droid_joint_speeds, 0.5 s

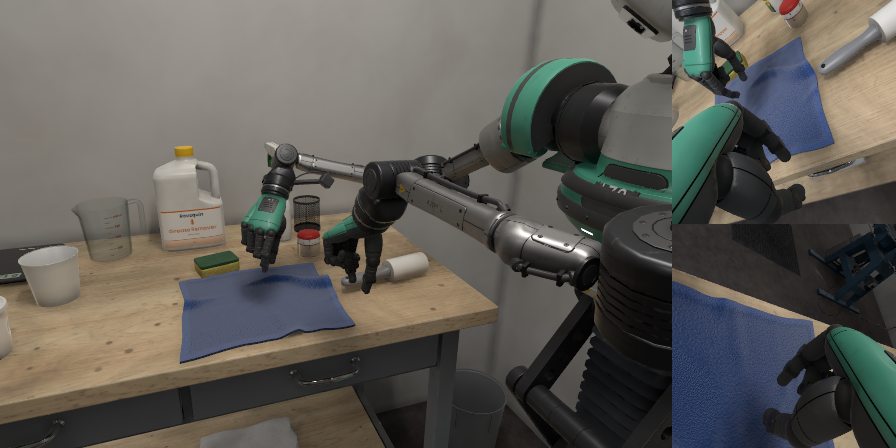R joints 24 51 -1 78 81 -83 -69, 493 -431 88, 11 -4 -99, 51 86 2, 14, tips 15 26 124, 15 67 126, 6 43 74, -9 40 66, -22 39 60. L joints 79 6 -86 89 74 -56 6, 380 -206 134, 0 1 -100, -20 98 1, 14, tips 15 -26 124, 15 -67 125, 6 -44 74, -10 -40 66, -21 -39 60. Torso joints 360. Camera 624 416 469, -30 -90 -33, -95 31 -1

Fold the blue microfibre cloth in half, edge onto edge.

[0.45, -0.38, -0.41, -0.15, -0.28, 0.19, -0.27, 0.85, 0.000, 0.000, 0.000, 0.000, 0.000, 0.000, 0.000, 0.000, 0.000, 0.000, 0.000, 0.000, 0.000, 0.000, 0.000, -0.09, -0.36, -0.01, -0.48, 0.13, 0.04, -0.43, 0.86, 0.000, 0.000, 0.000, 0.000, 0.000, 0.000, 0.000, 0.000, 0.000, 0.000, 0.000, 0.000, 0.000, 0.000, 0.000, 0.000]
